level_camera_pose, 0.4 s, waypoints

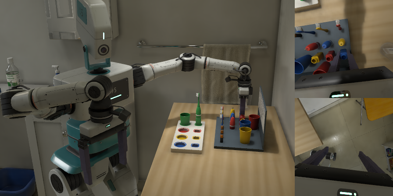R -143 566 915, 0 100 0, -67 0 -74, 128. L 483 770 1753, -1 100 0, 22 0 98, 26. Base. Camera 816, -1 35 94, 100 4 0
R464641479500600500433500426128 L621692688499600500522500598026 B500500500

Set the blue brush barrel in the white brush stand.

L615673683500600500533501594020
